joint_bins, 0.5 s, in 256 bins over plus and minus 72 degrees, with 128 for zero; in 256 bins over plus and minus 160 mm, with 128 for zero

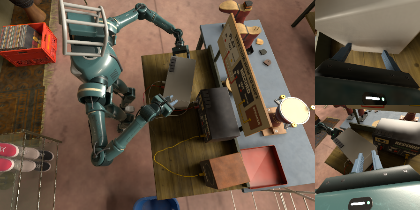R joints 96 79 -73 121 -78 54 2, 468 -229 316, 61 56 -57, 67 -74 0, 25. L joints 76 49 -89 79 -49 49 -105, 566 159 72, 19 -76 -62, -87 17 -47, 90. Torso joints 449. Base. Camera 385 -591 1215, 0 35 -94, 100 1 0

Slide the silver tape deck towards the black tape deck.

128 128 128 128 128 128 128 58 132 124 121 133 126 120 135 209 128 128 128 128
